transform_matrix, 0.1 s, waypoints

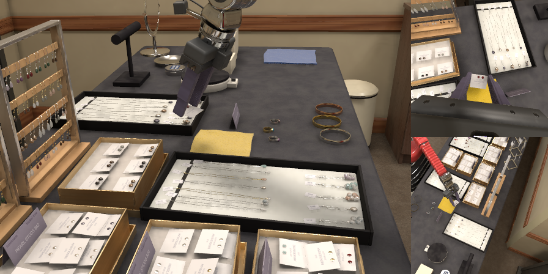R 416 749 860, 15 39 -91, 94 -34 1, 49. Camera -457 549 1210, 89 16 -43, 17 -99 -3
matrix: 0.308 0.939 0.152 0.416 0.853 -0.343 0.394 0.749 0.422 0.008 -0.907 0.860; gripper: 0.049

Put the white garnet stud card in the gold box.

matrix: 0.106 0.993 0.054 0.336 0.901 -0.119 0.418 0.810 0.421 0.005 -0.907 0.854
